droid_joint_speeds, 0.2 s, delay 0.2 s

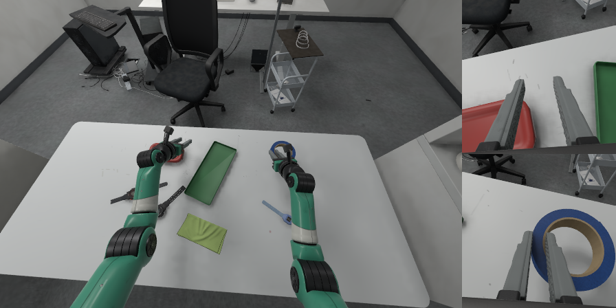R joints -1 31 69 11 -50 166, 607 -156 87, 76 15 -63, 20 -98 0, 17. L joints 10 40 55 17 -50 157, 631 254 91, 73 -10 -67, -13 -99 0, 38. Torso joints 218. Base. Head 5 62. Camera 264 6 695, 46 4 -89, 9 -100 0

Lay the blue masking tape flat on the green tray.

[-0.41, -0.03, 0.05, 0.00, 0.01, -0.02, 1.00, 0.00, 0.00, 0.00, 0.00, 0.00, 0.00, 0.53, 0.000, 0.000, 0.000, 0.00, 0.00, 0.00]
